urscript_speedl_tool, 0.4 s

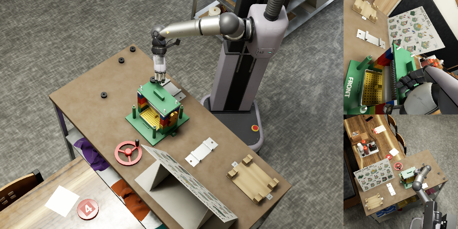R 41 1444 1133, 0 100 0, 5 0 -100, 34, tips 13 16 105, 18 62 105, 3 63 105, -10 64 102. Base. Camera 1646, 5 84 54, 100 -6 0

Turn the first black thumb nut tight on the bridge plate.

speedl(in_tool([-0.126, 0.055, 0.002, 0.00, 0.00, 0.00]), a=5)
rq_move(147)
set_thumb([0.000, 0.000, 0.000])
set_index([0.000, 0.000, 0.000])
set_middle([0.001, -0.004, -0.001])
set_ring([0.000, 0.000, 0.000])
set_base([0.000, 0.000, -0.001])
